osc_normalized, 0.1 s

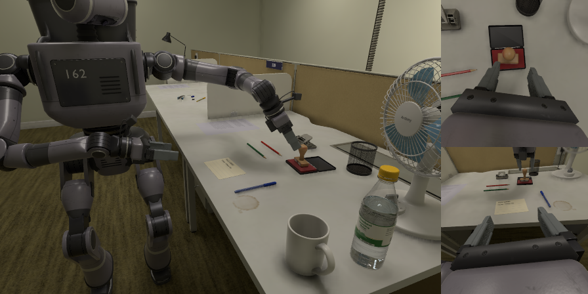R 351 209 103, 0 97 -24, 99 3 11, 94. L 424 620 104, 18 51 -84, 94 -33 1, 59. Camera 1138 95 436, -87 31 -38, 34 94 -1

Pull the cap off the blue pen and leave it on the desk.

[0.000, 0.000, 0.000, 0.000, 0.000, 0.000, -1.00, 0.074, -0.121, -0.037, -0.049, 0.015, 0.081, -0.14]
